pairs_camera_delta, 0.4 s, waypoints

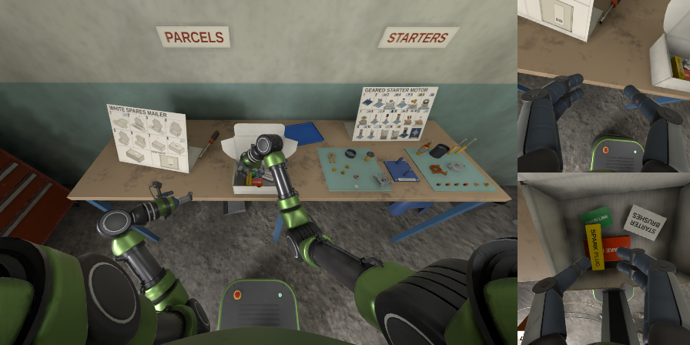R -33 9 808, -1 49 87, 100 1 0, 37, tips 0 -28 145, 12 26 147, -12 26 146. L -311 90 681, 3 -18 98, 99 -10 -5, 58, tips 0 38 145, 12 -37 146, -12 -37 146. Base. Head 0 53. Camera 1590, 0 -61 -80

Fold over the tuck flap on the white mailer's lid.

R: position x=+45 y=-23 z=-45 rotation rx=-3.4 ry=-6.2 rz=+14.0 grip=+23 thumb thumb_x=+0 thumb_y=-11 thumb_z=+0 index index_x=+0 index_y=+12 index_z=+0 middle middle_x=+0 middle_y=+11 middle_z=+0 | L: position x=+43 y=-44 z=+10 rotation rx=-9.2 ry=+14.5 rz=-10.8 grip=+2 thumb thumb_x=+0 thumb_y=+1 thumb_z=+0 index index_x=+0 index_y=-1 index_z=+0 middle middle_x=+0 middle_y=-1 middle_z=+0 | base forward=+0 left=+0 turn_left=+0.0
